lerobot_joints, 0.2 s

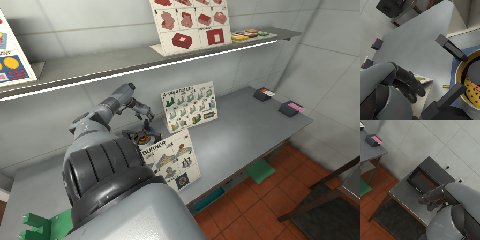R joints 45 99 -13 100 -86 83 -159, 511 -330 586, 0 0 -100, 100 0 0, 96, tips 17 -13 122, 29 106 123, 6 107 125, -18 107 121. L joints -15 65 25 54 103 -73 -102, 304 744 154, 14 20 -97, -74 67 3, 46, tips 17 -14 123, 26 -77 125, 6 -77 124, -13 -40 63. Torso joints 857. Base. Head 54 43. Camera 98 68 768, 43 60 -68, 81 -58 0
{"right_j1.pos": 45.3, "right_j2.pos": 99.1, "right_j3.pos": -13.1, "right_j4.pos": 100.0, "right_j5.pos": -85.5, "right_j6.pos": 83.0, "right_j7.pos": -159.1, "right_grip.pos": 100, "right_thumb_x.pos": 16.8, "right_thumb_y.pos": -12.7, "right_thumb_z.pos": 121.9, "right_index_x.pos": 29.1, "right_index_y.pos": 106.0, "right_index_z.pos": 123.5, "right_middle_x.pos": 5.6, "right_middle_y.pos": 107.0, "right_middle_z.pos": 124.6, "right_ring_x.pos": -18.0, "right_ring_y.pos": 106.8, "right_ring_z.pos": 121.1, "left_j1.pos": -15.1, "left_j2.pos": 65.0, "left_j3.pos": 24.8, "left_j4.pos": 53.6, "left_j5.pos": 103.0, "left_j6.pos": -73.1, "left_j7.pos": -102.5, "left_grip.pos": 48, "left_thumb_x.pos": 16.6, "left_thumb_y.pos": -14.2, "left_thumb_z.pos": 123.4, "left_index_x.pos": 26.3, "left_index_y.pos": -77.5, "left_index_z.pos": 125.0, "left_middle_x.pos": 5.6, "left_middle_y.pos": -76.8, "left_middle_z.pos": 124.3, "left_ring_x.pos": -13.2, "left_ring_y.pos": -40.5, "left_ring_z.pos": 62.6, "t1.pos": 857.4, "forward.pos": 0.0, "left.pos": 0.0, "turn_left.pos": 0.0, "pan.pos": 54.5, "tilt.pos": 42.9}

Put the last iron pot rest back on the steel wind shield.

{"right_j1.pos": 45.3, "right_j2.pos": 99.1, "right_j3.pos": -13.0, "right_j4.pos": 100.0, "right_j5.pos": -85.5, "right_j6.pos": 82.9, "right_j7.pos": -159.1, "right_grip.pos": 100, "right_thumb_x.pos": 16.8, "right_thumb_y.pos": -12.7, "right_thumb_z.pos": 121.9, "right_index_x.pos": 29.1, "right_index_y.pos": 105.9, "right_index_z.pos": 123.5, "right_middle_x.pos": 5.6, "right_middle_y.pos": 107.0, "right_middle_z.pos": 124.6, "right_ring_x.pos": -18.0, "right_ring_y.pos": 106.8, "right_ring_z.pos": 121.1, "left_j1.pos": -22.6, "left_j2.pos": 65.7, "left_j3.pos": 30.2, "left_j4.pos": 59.9, "left_j5.pos": 105.1, "left_j6.pos": -73.5, "left_j7.pos": -97.7, "left_grip.pos": 73, "left_thumb_x.pos": 16.8, "left_thumb_y.pos": -3.6, "left_thumb_z.pos": 123.2, "left_index_x.pos": 27.1, "left_index_y.pos": -89.8, "left_index_z.pos": 124.7, "left_middle_x.pos": 5.6, "left_middle_y.pos": -90.0, "left_middle_z.pos": 124.1, "left_ring_x.pos": -13.3, "left_ring_y.pos": -40.6, "left_ring_z.pos": 65.6, "t1.pos": 857.4, "forward.pos": 0.0, "left.pos": 0.1, "turn_left.pos": 0.0, "pan.pos": 54.5, "tilt.pos": 42.9}
